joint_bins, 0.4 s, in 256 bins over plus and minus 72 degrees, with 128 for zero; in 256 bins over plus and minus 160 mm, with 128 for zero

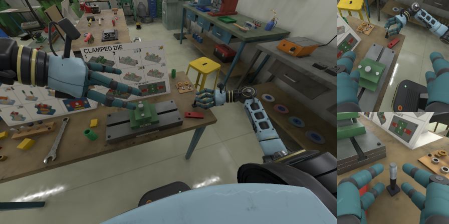R joints -2 39 17 97 -79 75 -158, 493 -304 61, 49 79 -37, 85 -52 0, 28, tips 19 -22 131, 19 23 131, -19 22 131, -19 -23 131. L joints 69 45 -35 128 -81 77 -78, 381 26 313, 19 -77 -60, -94 -33 12, 112, tips 19 66 131, 19 -66 131, -19 -66 131, -19 66 131. Torso joints 630. Base. Camera 125 -22 503, 59 -17 -79, -28 -96 0

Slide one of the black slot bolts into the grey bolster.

128 128 128 128 128 128 128 40 128 132 128 128 123 128 128 124 128 128 133 128 128 128 128 128 128 128 128 255 128 128 128 128 128 128 128 128 128 128 128 128 128 128 128 128
